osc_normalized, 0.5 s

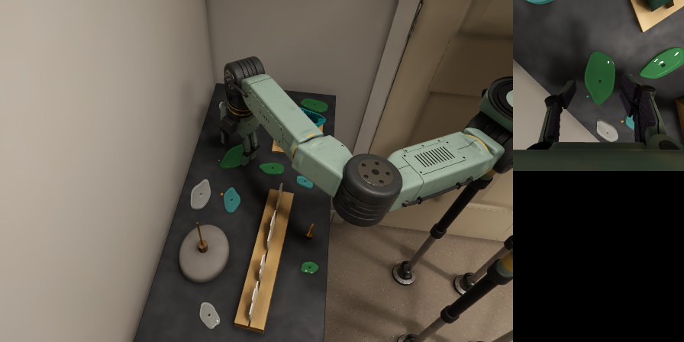R 787 -48 39, 11 -1 -99, -82 56 -10, 73. Camera 634 617 840, 9 -60 -80, -99 -15 0

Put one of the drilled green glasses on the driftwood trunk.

[0.012, 0.002, -0.118, 0.020, 0.141, 0.000, 0.25]
